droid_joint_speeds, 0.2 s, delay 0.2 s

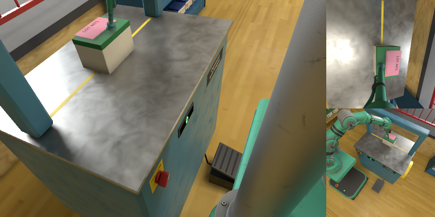R joints -66 33 15 73 -9 48 41, 346 662 899, 8 28 -96, -18 95 26, 40. Torso joints 542. Camera -189 199 1247, 59 35 -73, 43 -90 -8

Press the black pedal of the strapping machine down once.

[0.27, -0.48, 0.23, 0.56, 0.21, -0.36, 0.00, 0.00, 0.000]
